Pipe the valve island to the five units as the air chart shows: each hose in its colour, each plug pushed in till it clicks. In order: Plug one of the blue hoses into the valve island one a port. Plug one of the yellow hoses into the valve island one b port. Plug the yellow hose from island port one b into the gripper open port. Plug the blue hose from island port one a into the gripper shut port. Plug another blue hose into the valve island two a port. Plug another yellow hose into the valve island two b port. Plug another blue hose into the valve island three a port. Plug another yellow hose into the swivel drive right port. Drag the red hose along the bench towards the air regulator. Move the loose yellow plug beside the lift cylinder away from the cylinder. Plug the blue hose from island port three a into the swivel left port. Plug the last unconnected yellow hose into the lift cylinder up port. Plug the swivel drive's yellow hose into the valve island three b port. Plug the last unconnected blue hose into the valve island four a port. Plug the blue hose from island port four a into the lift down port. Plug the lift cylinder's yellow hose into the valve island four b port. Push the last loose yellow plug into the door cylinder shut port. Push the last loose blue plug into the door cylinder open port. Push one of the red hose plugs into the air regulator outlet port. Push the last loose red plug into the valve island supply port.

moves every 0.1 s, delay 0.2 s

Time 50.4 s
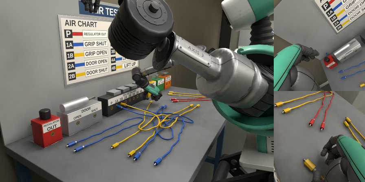C516 R519597540496593536600500510021t517522606i517572607m506544574r490540566l479539559e572527504 L474481411501600499584499445096t515512623i521394624m504394625r487393622l472396602e497497344

R500508500
hold
hold
R500500500501501500500t500503500i500498500
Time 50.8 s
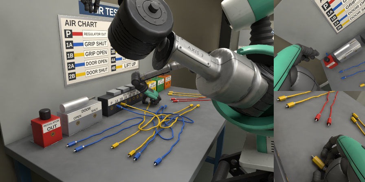C516 R518603542496593536600500510021t517522606i517572607m506544574r490540566l479539559e570532502 L474481411501600499584499445096t515512623i521394624m504394625r487393622l472396602e497497344

Rt500505500i500495500
R500500500501500500500
Ri500496500
R500499500501500500500i500495500
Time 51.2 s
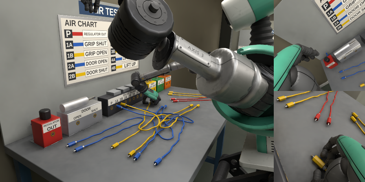C516 R518603542497593537600500509017t517525606i517569607m506544574r490540566l479539559e570532501 L474481411501600499584499445096t515512623i521394624m504394625r487393622l472396602e497497344

Rt501502500
R500500500501500500500t501502500i501495500
Rt501503500i501495500
R501500500501500500500t500503500i501495500
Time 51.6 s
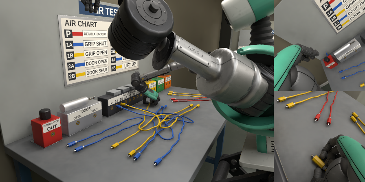C516 R518603542496592538600500509012t517527606i518565607m506544574r490540566l479539559e570532501 L474481411501600499584499445096t515512623i521394624m504394625r487393622l472396602e497497344

Rt500503500i500495500
Rt500504500i500495500
R500499500t500503498i500496498
R500495500501500500500t501513493i502488492m500500498r500500498l500500498
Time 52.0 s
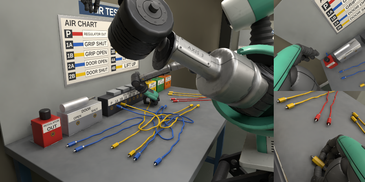C516 R518603543496592539600500509006t518530607i518559608m506544574r490540566l479539559e570532502 L474481411501600499584499445096t515512623i521394624m504394625r487393622l472396602e497497344

R500490500t503521488i505481486m500500497r500500497
R500484500t503521487i505480485m500500497l501500497
R500480499t503518491i504481488m500500497r500500497
R500480499t502513495i503485492m500500497r500500497l501501498
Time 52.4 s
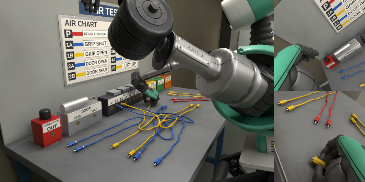C516 R518601543497592540600500509001t517534604i519557607m506544571r490540563l479539558e570531502 L474481411501600499584499445096t515512623i521394624m504394625r487393622l472396602e497497344

R501484500t501509498i502489495m500500497l500500498
R501491500t501508497m500500497r500500497l500500498
Ri502488493m500500497l500500498
hold
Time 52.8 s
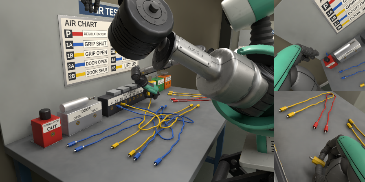C516 R518594542496592540600500509001t517534606i518558608m506544568r490540560l479540555e572526503 L474481411501600499584499445096t515512623i521394624m504394625r487393622l472396602e497497344

Rm500500497r499501498l500501498
hold
hold
R500500501m500501499r500501499l500501499
hold
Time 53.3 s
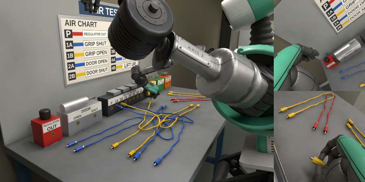C516 R518593542497592540600500509002t517534606i518558608m506544564r490541558l479541552e572526503 L474481411501600499584499445096t515512623i521394624m504394625r487393622l472396602e497497344

hold
Rr500501499
hold
hold
R507494501500496500500
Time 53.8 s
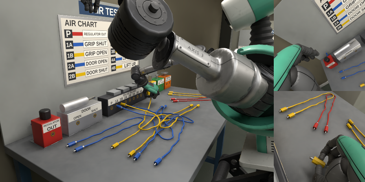C516 R518593543497592540600500509002t517534606i518557608m506545563r490542556l478542551e572526503 L474481411501600499584499445096t515512623i521394624m504394625r487393622l472396602e497497344

R513488503500491500500
R517484507500486500500t502510495i503487492r500501500e527474519
R519486510500483499500t502513493i503485490e530476518
R518490513501482499500t503515492i504483489
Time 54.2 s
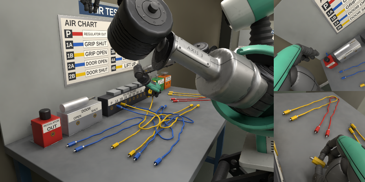C516 R521591543493592540598500517002t517534606i518557608m506545563r490542556l478542551e576523507 L474481411501600499584499445096t515512623i521394624m504394625r487393622l472396602e497497344

R515496515501481499500t502518490i504482487
R512498516501481500500t503520488i505480485
R512498516500481500500
R513498516500482499500e533498513
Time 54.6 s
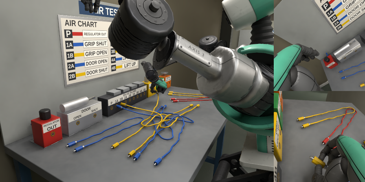C516 R528587549484591537590499543002t518534606i519557607m506545563r490543556l478542551e588515514 L474481411501600499584499445096t515512623i521394624m504394625r487393622l472396602e498497344

R513499517501481499500e535503513
R512499517501481500500e538509513
R512499517501481500500e540509511
R512500517501481500500t502520488i505479485e537513509
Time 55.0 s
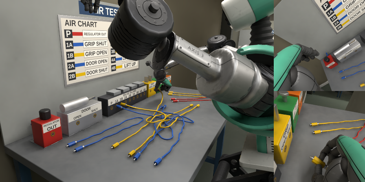C516 R532587555475591532575498566001t518534606i519557607m506545563r490543556l478542551e602514519 L474481411501600499584499445096t515512623i521394624m504394625r487393622l472396602e497497344

R509501518502482500500t502521487i505479484e533512506
R499507521501485501500e518510503
R489514522501489501500
R485517518501494500500
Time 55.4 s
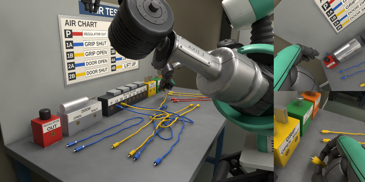C516 R536587562467591526556497583001t519534606i519557607m506545563r490543556l478542551e617518523 L474481411501600499584499445096t515512623i521394624m504394625r487393622l472396602e498497344

R485513512
R490507506
R497501502500500501500
R501499500
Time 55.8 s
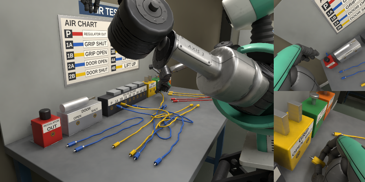C516 R531593569466591524549496587001t519535606i519557607m506545563r490543556l478542551e614521523 L474481411501600499584499445096t515512623i521394624m504394625r487393622l472396602e498496343

hold
hold
hold
hold
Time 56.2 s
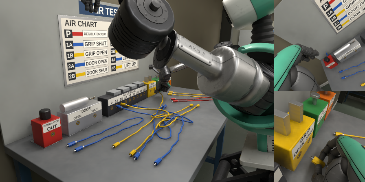C516 R530593569465591524550497587001t519535606i519557607m506545563r490543556l478542551e613522523 L474481411501600499584499445096t515512623i521394624m504394625r487393622l472396602e498496343

hold
hold
hold
hold
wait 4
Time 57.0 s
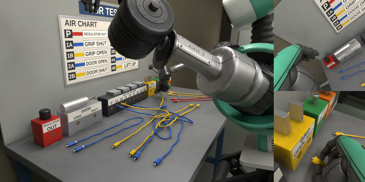C516 R530594569465591524550497587001t519535606i519557607m506545563r490543556l478542551e613522523 L474481411501600499584499445096t515512623i521394624m504394625r487393622l472396602e498496343

hold
hold
hold
hold
hold
Ri505478483
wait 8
